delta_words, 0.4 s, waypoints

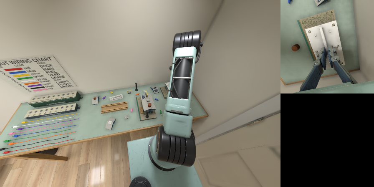R 330 634 618, 0 100 0, -19 1 98, 7. Base. Head -11 52. Camera 740, 0 79 62, 100 0 0

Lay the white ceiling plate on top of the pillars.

R right 0 tipaway 0 open 10 B500500500
